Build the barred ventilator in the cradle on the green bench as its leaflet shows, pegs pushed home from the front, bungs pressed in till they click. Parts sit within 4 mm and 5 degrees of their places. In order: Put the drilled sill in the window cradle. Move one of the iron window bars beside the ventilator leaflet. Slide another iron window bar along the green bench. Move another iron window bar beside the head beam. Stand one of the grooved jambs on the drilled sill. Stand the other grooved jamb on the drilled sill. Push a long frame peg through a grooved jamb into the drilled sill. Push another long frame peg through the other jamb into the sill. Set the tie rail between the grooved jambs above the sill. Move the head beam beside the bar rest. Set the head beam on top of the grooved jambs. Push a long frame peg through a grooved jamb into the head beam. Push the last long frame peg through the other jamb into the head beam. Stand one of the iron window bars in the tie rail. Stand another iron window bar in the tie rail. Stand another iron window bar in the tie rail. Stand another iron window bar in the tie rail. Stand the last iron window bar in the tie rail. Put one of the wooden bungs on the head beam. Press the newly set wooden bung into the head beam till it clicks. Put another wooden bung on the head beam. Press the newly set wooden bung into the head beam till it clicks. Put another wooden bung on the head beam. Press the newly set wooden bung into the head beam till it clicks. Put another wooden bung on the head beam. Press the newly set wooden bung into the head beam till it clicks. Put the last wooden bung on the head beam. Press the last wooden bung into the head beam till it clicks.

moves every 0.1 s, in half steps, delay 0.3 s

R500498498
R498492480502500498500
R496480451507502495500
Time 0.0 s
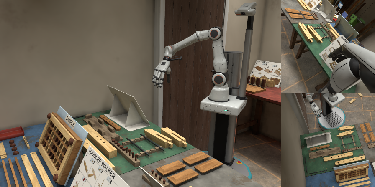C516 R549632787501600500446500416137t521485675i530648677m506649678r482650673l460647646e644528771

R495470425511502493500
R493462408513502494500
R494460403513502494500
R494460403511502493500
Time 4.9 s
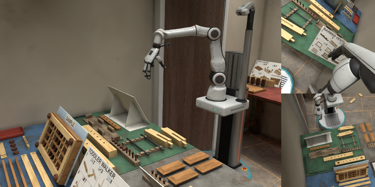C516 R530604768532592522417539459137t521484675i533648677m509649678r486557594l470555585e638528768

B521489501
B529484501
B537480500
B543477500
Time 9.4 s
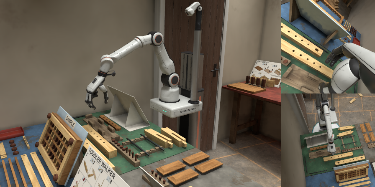C516 R428642677518597515415523452072t521520676i534613678m509613678r486557594l469556585e524535739

R499546407491498507500
R499544409493498507500
R501544409493498509500
R499544407491498509500
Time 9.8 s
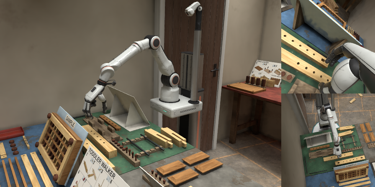C516 R427652656514598511415517450072t521520676i534613678m509613678r486557594l469556585e518541729

R499544407491498509500
R501542409491498509500
R503544410491498509500
R502550418491498509500
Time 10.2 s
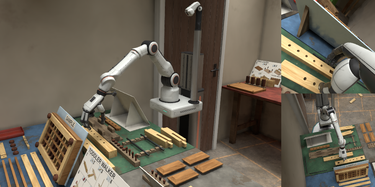C516 R426664633508599507415511448072t521520676i534613678m509613678r486557594l469556585e513553714

R503556430493498509500
R504556454493498507500
R503548476
R499526492496500503500
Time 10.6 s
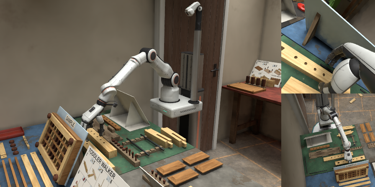C516 R427673615504600503416505446072t521520676i534613678m509613678r486557594l469556585e511562706

hold
hold
hold
hold
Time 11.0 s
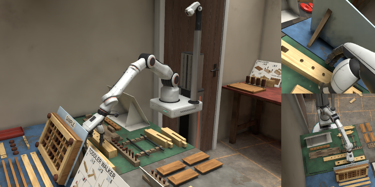C516 R427684608501600501416501445072t521520676i534613678m509613678r486557594l469556585e509569701

hold
R500496504
hold
R500496504
hold
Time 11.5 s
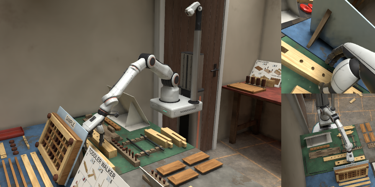C516 R427683608500600500416500446072t521520676i534613678m509613678r486557594l469556585e509569701

hold
R500498502
R500512502
R502538504
R503552506
R503548506
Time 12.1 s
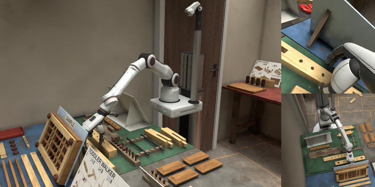C516 R427683608500600500416500445072t521520676i534613678m509613678r486557594l469556585e509569701

R502528504
hold
R500498502
hold
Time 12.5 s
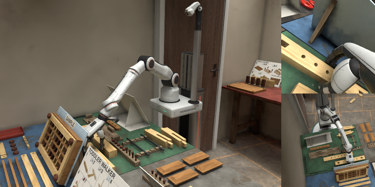C516 R427693609500600501416500445072t521520676i534613678m509613678r486557594l469556585e508573699

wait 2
Rt500503500i500497500m500497500
Rt500505500i500495500m500495500
Rt500505500m500495500
Rt500504500i500495500m500495500
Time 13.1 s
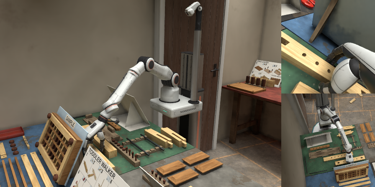C516 R427694609500600500416500445072t521520676i534613678m509613678r486557594l469556585e507574699

Rt500504500i500495500m500495500
Ri500496500m500495500
Rt500503500i500496500m500495500
Rt500504500i500496500m500501500
